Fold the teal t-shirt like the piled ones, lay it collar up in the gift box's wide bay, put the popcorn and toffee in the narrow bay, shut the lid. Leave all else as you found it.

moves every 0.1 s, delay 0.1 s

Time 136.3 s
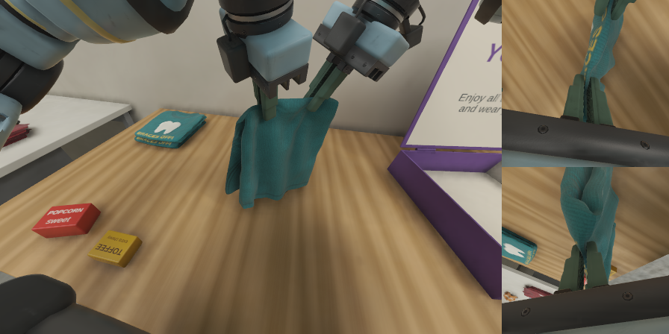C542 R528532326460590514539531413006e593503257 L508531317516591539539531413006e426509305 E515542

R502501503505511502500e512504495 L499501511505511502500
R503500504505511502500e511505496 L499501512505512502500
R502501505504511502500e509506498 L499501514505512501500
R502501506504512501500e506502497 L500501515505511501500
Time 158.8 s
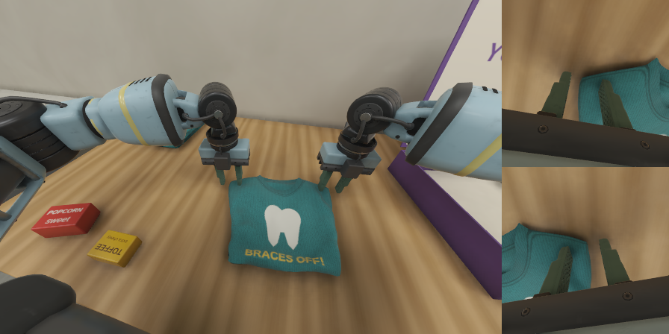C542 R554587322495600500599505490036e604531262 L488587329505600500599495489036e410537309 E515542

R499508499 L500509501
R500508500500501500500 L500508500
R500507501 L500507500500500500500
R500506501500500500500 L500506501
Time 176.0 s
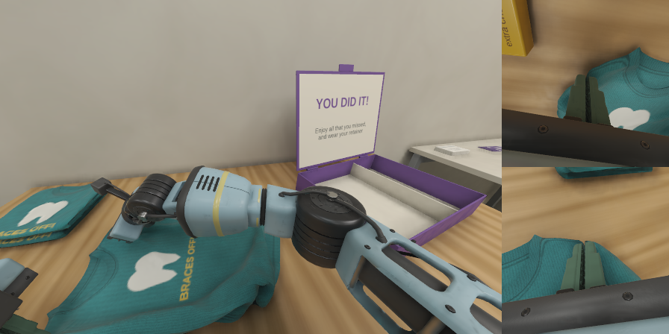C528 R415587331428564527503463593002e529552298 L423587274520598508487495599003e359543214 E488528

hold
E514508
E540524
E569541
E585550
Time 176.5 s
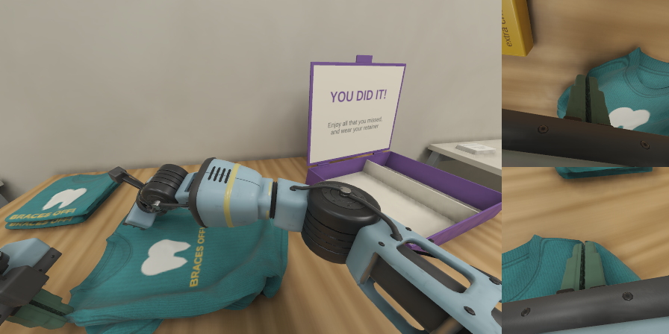C532 R430585342432564537516463592002e539550293 L430585284521598505500495600003e358541234 E496533

E578545
E553530
hold
hold
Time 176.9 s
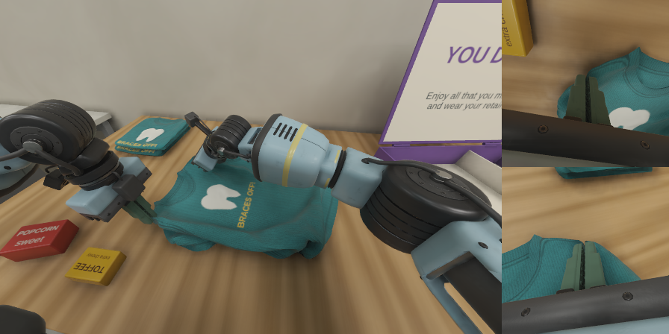C541 R464581357445564554540463584002e555547282 L448582302521598499527495596003e365538272 E511542

hold
hold
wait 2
R499505500 L498503500
R497510500500500500516 L497506500
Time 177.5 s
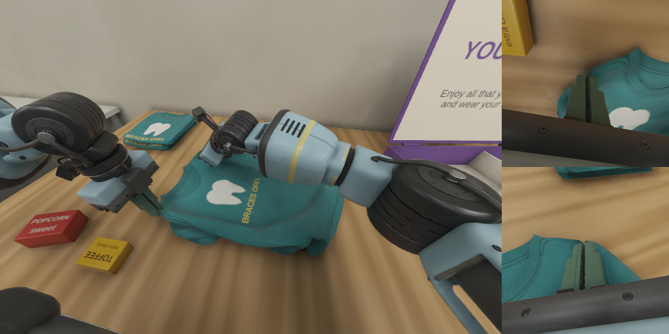C542 R465582358445564554541464584002e555547281 L449582303521598499528495596003e366538274 E512542

R497509500 L498508500
R498505501500500500523 L499507500
R500501501 L499506500
R500497499499500500527 L500505500
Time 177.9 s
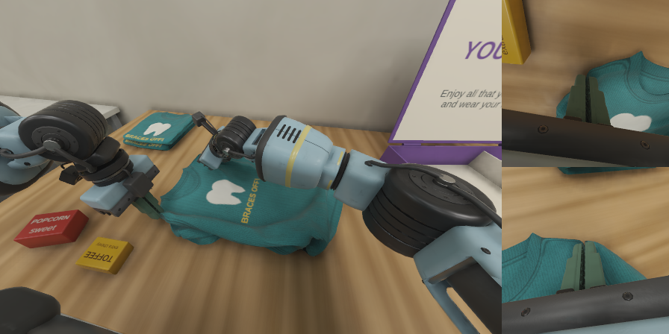C542 R464585358445564554541463584002e554548281 L448585303521598499528495596003e365539273 E512542

R503489496e506490500 L500503500
R507482494500499500525 L500502500
R512473491
R514471490 L500501500
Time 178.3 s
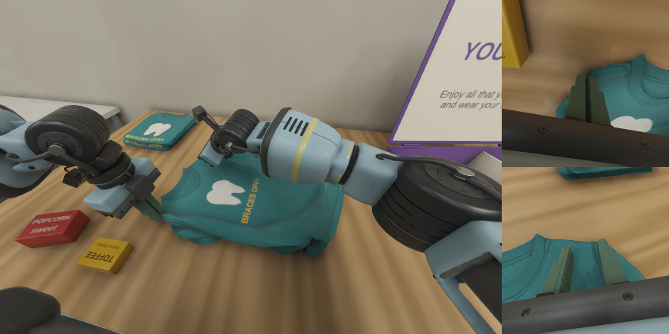C542 R467577355445564554540464584032e559544281 L448586303521598499528495596003e365539273 E512542

R512479492499500499500
R510490495499500498500
R512492495498500497500
R518490492496499497504
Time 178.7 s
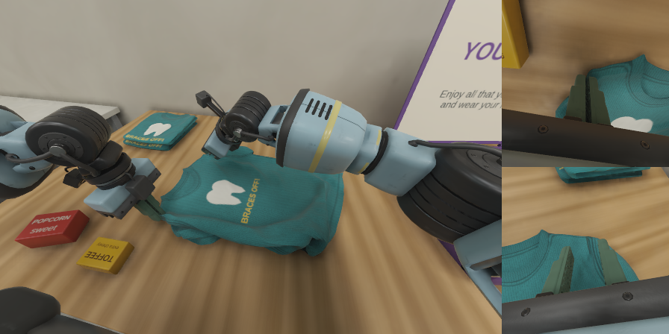C542 R472570352447566553539464585032e565539281 L448586303521598499528495596003e365539273 E512542

R526485488495499495500
R532482485494499493500
R535482483493499493500
R537485482493499493504
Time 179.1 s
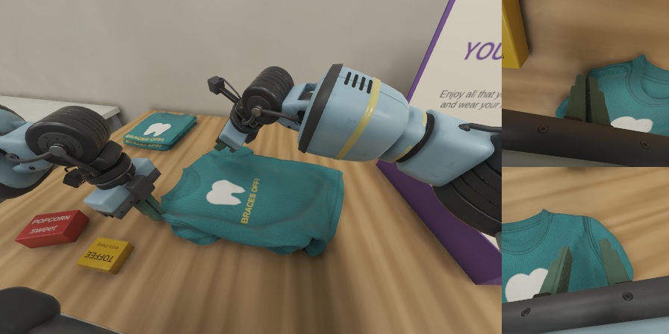C542 R485563346452575546535469588036e575533279 L448586303521598499528495596003e365539273 E512542

R538489482493498492500
R539493481492498492500e527486489
R540496480493499494500
R539498479493499494500
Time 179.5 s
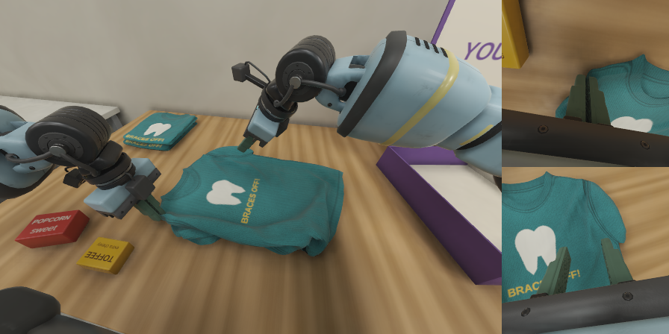C542 R502559337459583537530475592040e587527274 L448586303521598499528495596003e365539273 E512542

R539499479493499495500
R539499480494499495503
R540499479494499495500
R539499479494499495500
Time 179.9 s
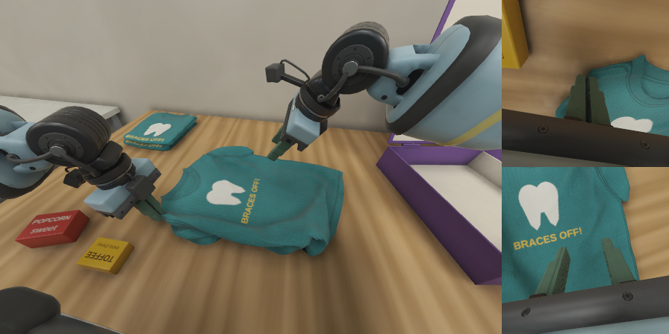C542 R519559327465589528527481594043e599526268 L448587303521598499528495596003e365539273 E512542

R539499478493499494500
R540499478493499494500
R540499477494499495500
R541500477494499495500e524497479
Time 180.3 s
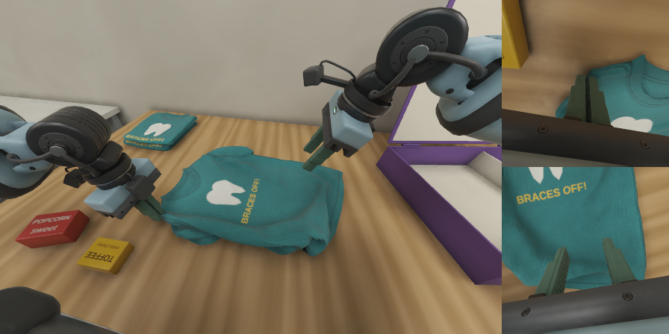C542 R536558317471594519525488596043e610526260 L448587303521598499528495596003e365539273 E512542

R541500476493499495500e522497479
R541499476493499495500e521499479
R538499477494499495500e519498479
R536500478495499495500
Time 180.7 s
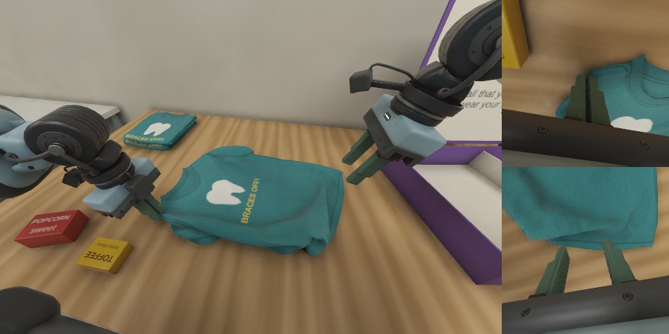C542 R552558308477597511523495597043e617525253 L448586303521598499528495596003e365540273 E512542

R530501481495499496500
R524500486496499497500
R516500491497500498500
R510500494498500498500
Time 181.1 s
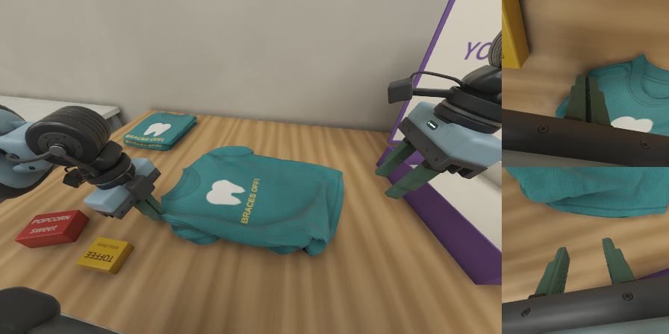C542 R564558300482598504522500598043e624526244 L448586303521598499528495596003e365539273 E512542

hold
R501500500
hold
hold
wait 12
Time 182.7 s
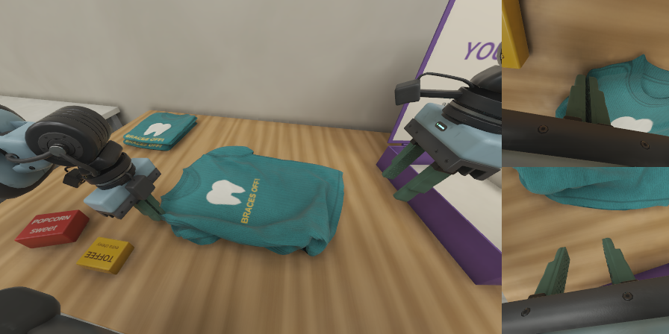C542 R566558299483599503521501598043e624526243 L448586303521598499528495596003e365539273 E512542

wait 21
R498501500500501500500 L500501500500500501513
R496502499500502499500 L500502500500500501525
R492505499500504499500 L500501500500500500500
R489508499499506498500 L500499500500500499507
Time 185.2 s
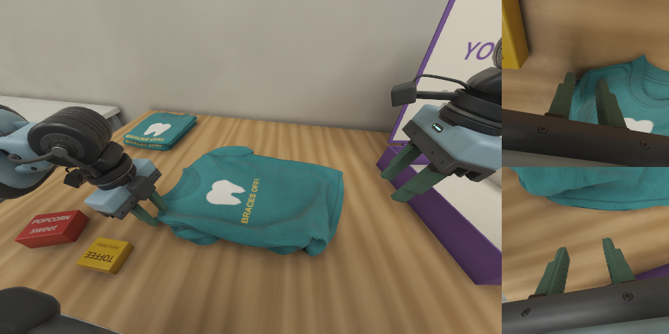C542 R564559299484599504525500597043e624526244 L448587303521598499528495596028e365539273 E512542

R488510498498507497500 L499495500
R487511498499507497500 L498491501500500500504
R487512498499507498500 L498487502
R489512498499508498500 L499486503
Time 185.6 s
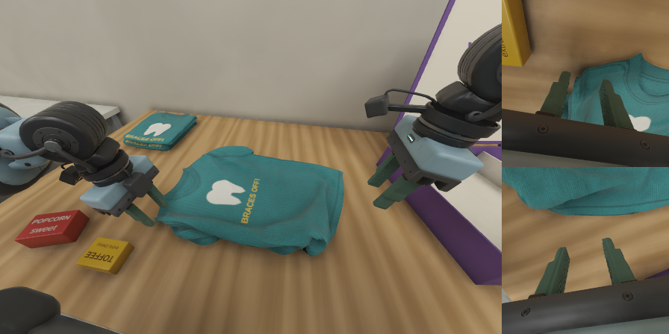C542 R558564298489599503535501594043e621526248 L448583303521598499528495596038e365539273 E512542

R490512498498508497500 L499490503500498501500
R490513498498507497500 L499496503499497502500
R490513498499507497500 L499498504499496504500
R491513498499508497497 L499498504499495505500
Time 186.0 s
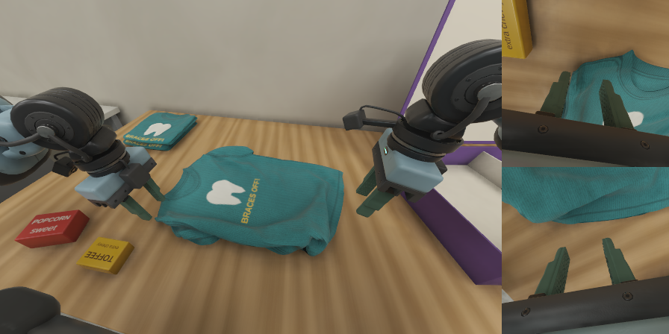C542 R554569297493600502546502589043e618526251 L447580305518598499524497597038e367537275 E512542

R493514499499508497500e494498506 L499497504499495505500
R493514499499507497500 L499497505499494505500
R494513498499507498500 L499497505499494505500
R495513498499506498500 L499497504499495504503
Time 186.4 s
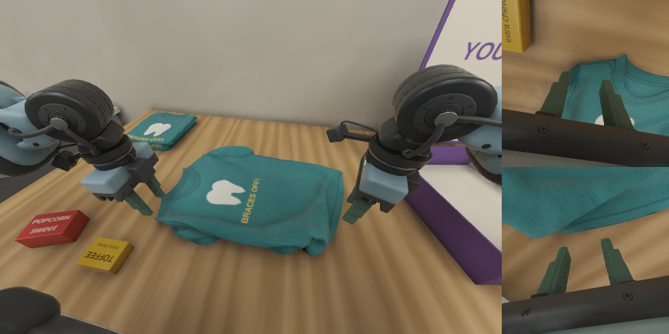C542 R551575297498600500556501583040e616526254 L447579307510599499516500599038e370536279 E512542

R497509499500504498500 L500498503500496503500e504494505
R498505500500503499500 L500499502500497503500
L500499501
R500501500
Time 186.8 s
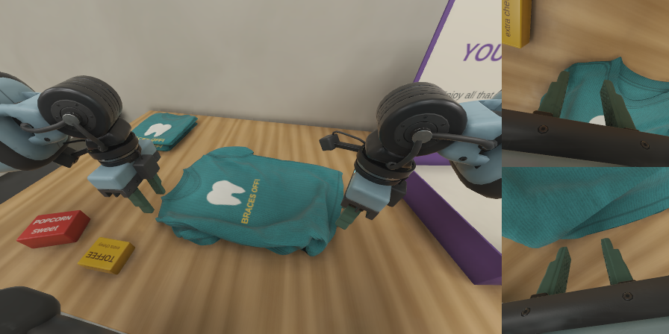C542 R550579297500600500560500580040e614527256 L447579308506600499512500599041e371535280 E512542

hold
hold
R500501500500499500500 L500502501500499500497
R499503501500497499497 L500504502500498501496
R499507501500496499500 L500507504500497502500
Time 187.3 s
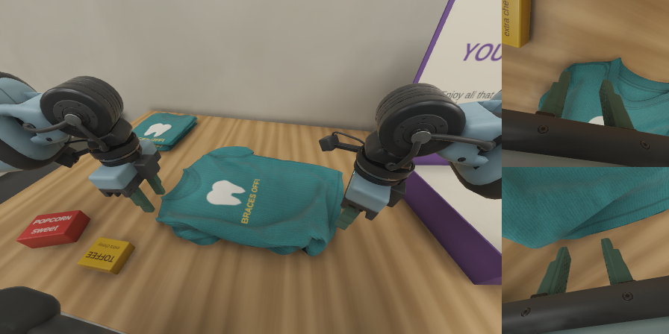C542 R549579297500600500558500581037e614527256 L447580308506600499510500599037e372535281 E512542

R499509501500495500500 L500509505500496503500
R500511500500494500500 L501511504500496503500
R500511500500495500500 L501511502501496503497
R500512500500496500500 L500512501501497502500
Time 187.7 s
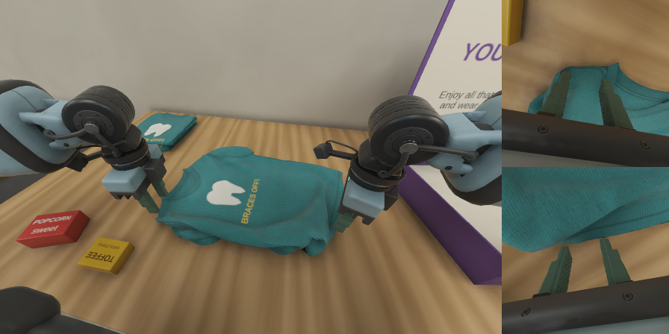C542 R549584297500600500552500586037e614530257 L447584310501600500504500600034e373536283 E512542

R500513500500497500500 L499513500500498501500
R500512500 L500511500
R500509501 L500508500
R500505500 L500504500
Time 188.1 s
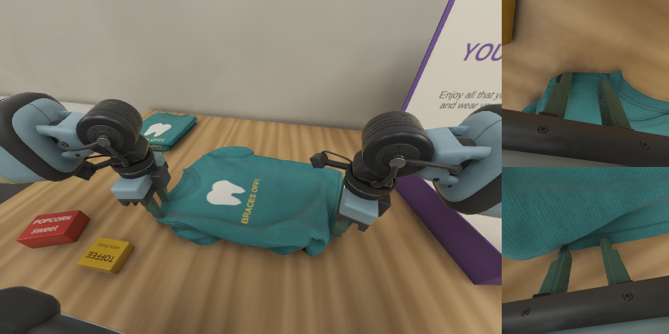C542 R549589297500600500549500587037e614532257 L447589310501600500502500600034e373538283 E512542

hold
L500500500
hold
L500500500500500501500
R499502500 L500503500
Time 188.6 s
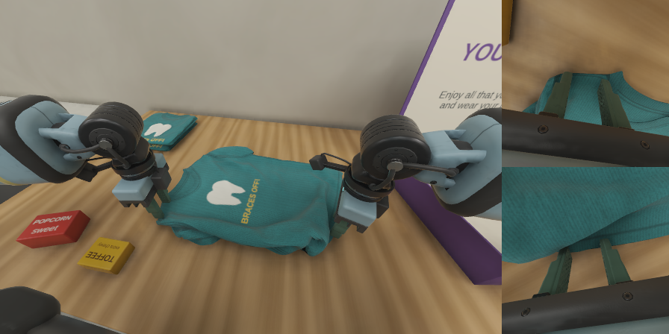C542 R549589297500600500550500587037e614533257 L447589310500600500502500600034e374538283 E512542

R499505501 L501505501
R500506501500499500497 L501506500
R500506500 L500506500
hold
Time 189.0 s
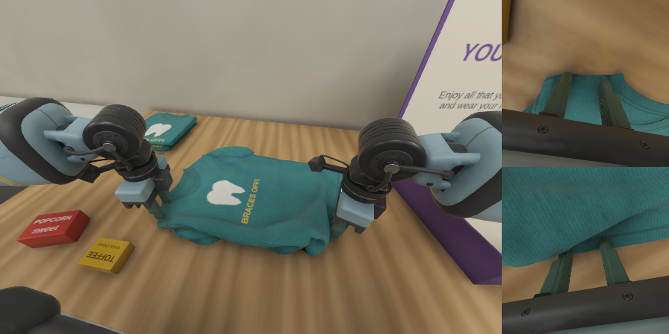C542 R549591298500600501549499587034e614534258 L447590310500600500502500600034e374538284 E512542

L500504500
R500504500
L500503500
R500503500499500500503
hold
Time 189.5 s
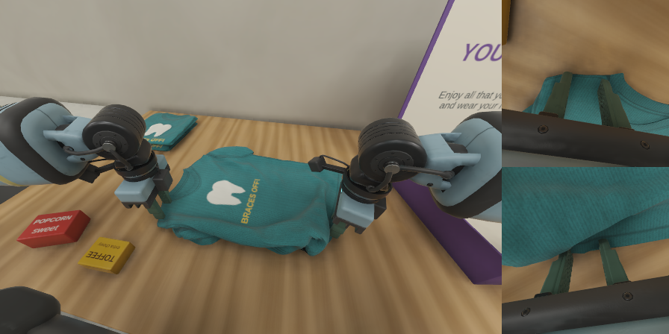C542 R549590297500600500549500587035e614534258 L447590310500600500502500600034e374538284 E512542

R501503501500500500497
hold
R500503500500500500490
hold
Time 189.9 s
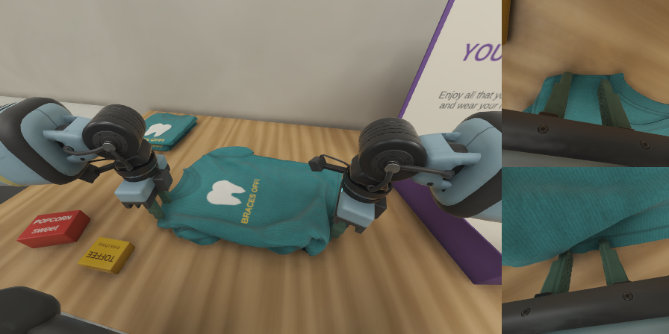C542 R549590297500600500549500587026e614534257 L447590310500600500502500600034e374538284 E512542

R500503500500500499510
hold
hold
hold
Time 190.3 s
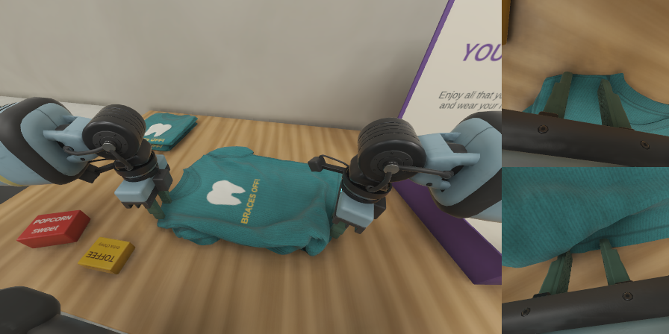C542 R549590297500600501549499587036e614533258 L447590310500600500502500600034e374538284 E512542

R500503500499500500492 L500503500500500501493
hold
hold
hold
R501504500500500500494 L500503501500500500494
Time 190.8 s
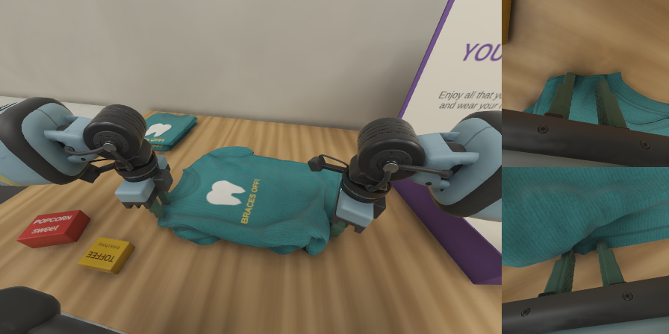C542 R549590297500600500549500587028e614534258 L447590310499600500502500600027e374538284 E512542

hold
R500503500
hold
R501503500500500500494 L500503500500500500494
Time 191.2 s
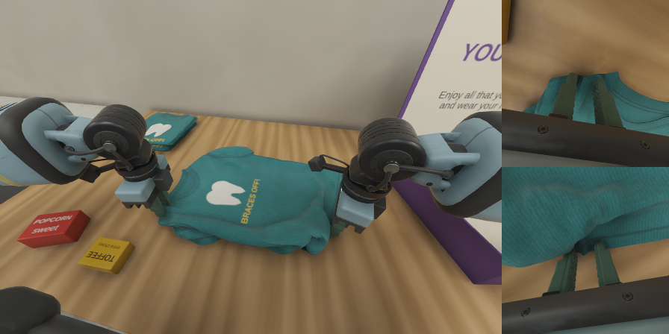C542 R549590298500600500549500587023e614534258 L447590310500600500502500600022e374538284 E512542

hold
hold
hold
R500504500499500499494 L500503501500500500494
hold
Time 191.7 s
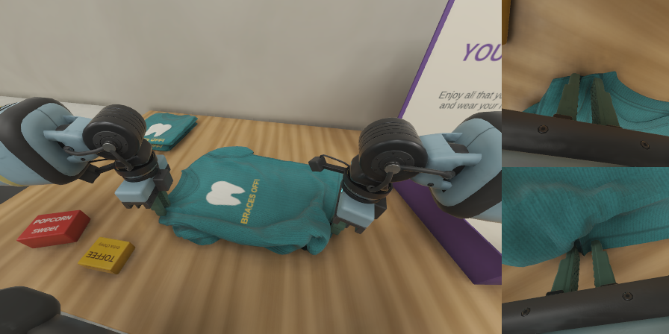C542 R549590298500600501549500587012e614534258 L447590310500600500502500600011e374538284 E512542

R500503500
hold
R500503500500500500496 L499503500500500501497
hold
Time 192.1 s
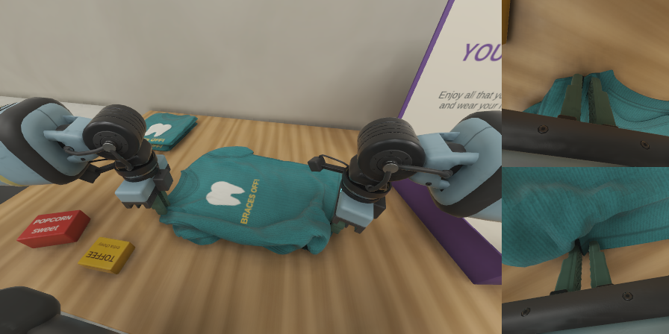C542 R549590298500600500549500587011e614534258 L447590310500600500502500600010e374538284 E512542

hold
hold
R501503500499500500495 L500503501500500500495
hold
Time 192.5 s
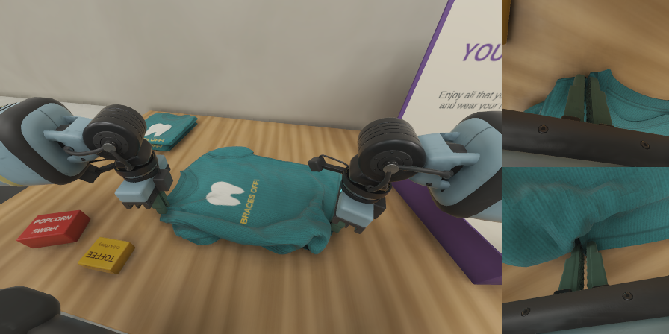C542 R549590297500600500549500587003e614534258 L447590310500600500502500600003e374538284 E512542

hold
R500504500
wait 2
R501502500500499500500
R502500499 L500501500500501500500
R504496499500498500500 L500499501
R506492499500497500500 L500497501500501500500
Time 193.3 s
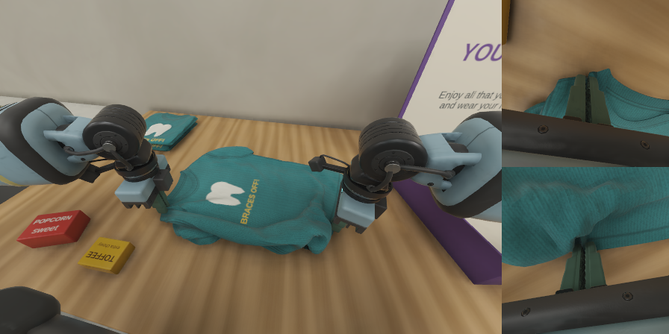C542 R549590297500600500548500588003e615533257 L447590310500600500503500600003e374538284 E512542

R507489499500496500500 L500494501500502500500
R507488499500495500500 L500492501
R506489499500495500500 L500493501500501500500
R507490499500495500500 L501493501499502500500
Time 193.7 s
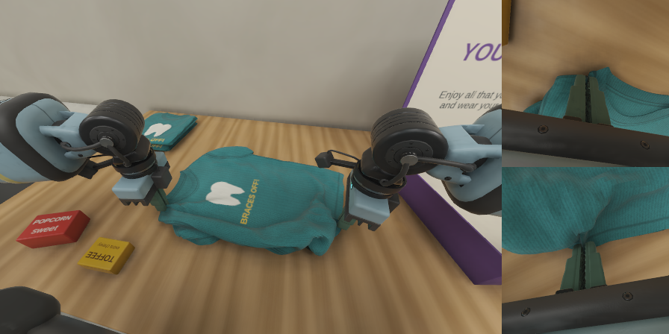C542 R552586297500600500543500590003e616532255 L447588310500600500505500600003e374538284 E512542

R508490499500496500500 L501493501
R508489499500496500500 L500493501500502500500
R507489499500495499500 L500493501500502500500
R507490500500495499500 L501493502500502500500
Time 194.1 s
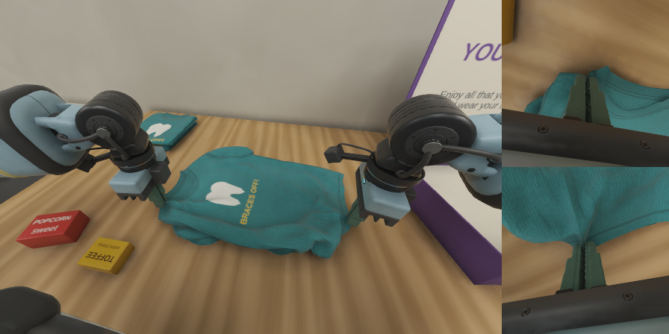C542 R556581296500600500536500593003e618530252 L447584311500600500508500600003e375536284 E512542

R508491500499495500500 L501493502500503500500
R508492500499495500500 L501493502
R507492500500495500500 L501494502500502500500
R506493500500496500500 L500495502500502500500
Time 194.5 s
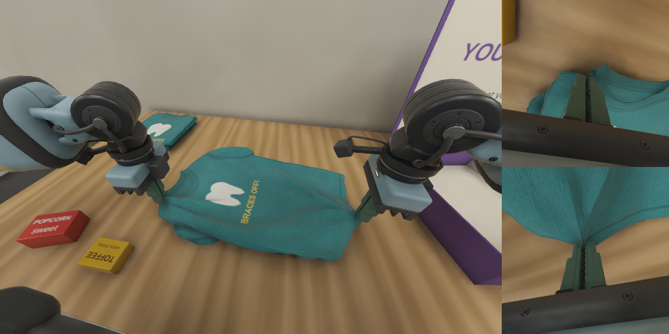C542 R559577296500600500529500596003e620529250 L448581312500600500511500599003e375535285 E512542

R505495500500497500500 L500496501
R504497500 L500498501500501500500
L500499501
hold
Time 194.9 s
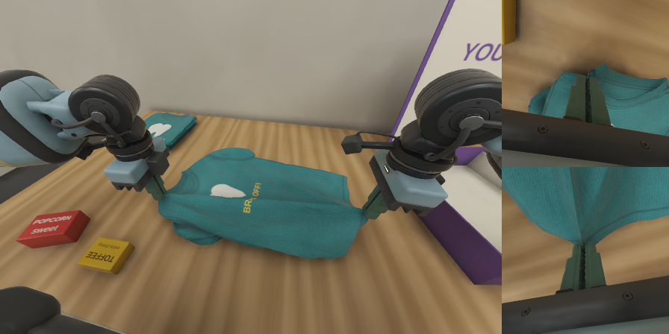C542 R561575296500600500525500597003e621529249 L448580312500600500513500599003e376535285 E512542

hold
hold
hold
R501503502500499500500 L500501500
R501507503 L500502500
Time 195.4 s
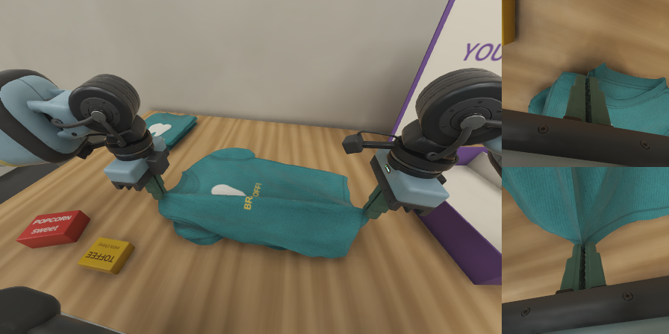C542 R561575296500600500525500597003e621529249 L448580312500600500513500599003e376535285 E512542

R502511505500499500500 L501504501
R503514506 L501505501
R503515505500498500500 L501505501
R502515505 L500505501
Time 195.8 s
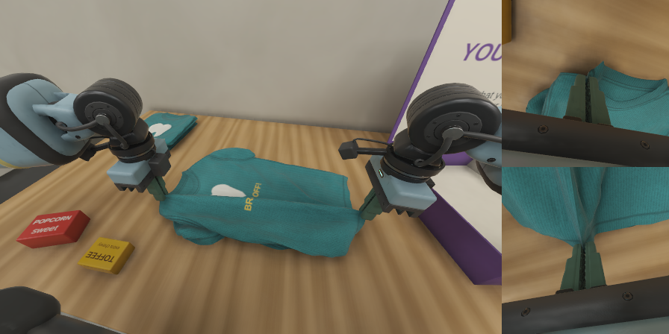C542 R562581298500600500523500597003e621532250 L448582313500600500513500599003e376536285 E512542

R502516505501499500500 L500505501501500500500
R501516504501499500500 L500504501
R501512503 L500503501
R501509502500499500517 L500503500
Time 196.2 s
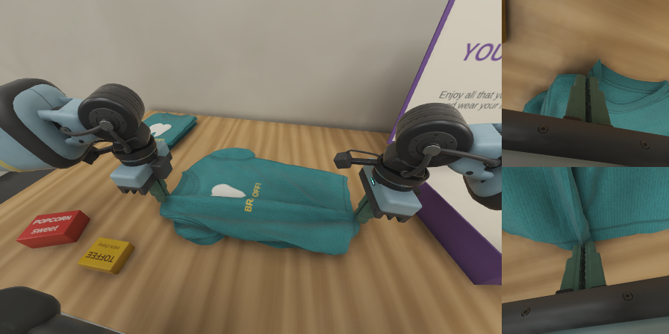C542 R563587300500600500522499598003e621535250 L448583313500600501513500599003e376536285 E512542

R500505501 L500502500
R500502501
hold
hold
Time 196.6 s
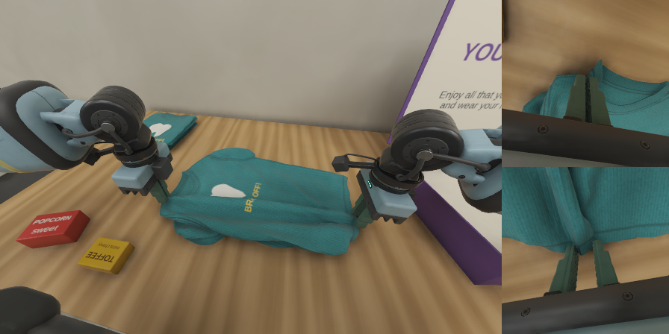C542 R563589300500600500521500598020e621536251 L448584313500600500513500599003e376537285 E512542

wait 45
R500500500500500500514
R500499500
R500497500500500500517
R501492499e500493499
R501487498
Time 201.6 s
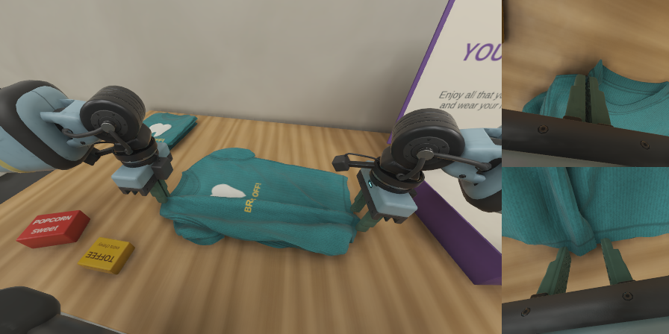C542 R563588300500600500521500598040e621534250 L448584313500600500513500599003e376537285 E512542

R502486497
R502488495
R502488491
R502486487500500500503
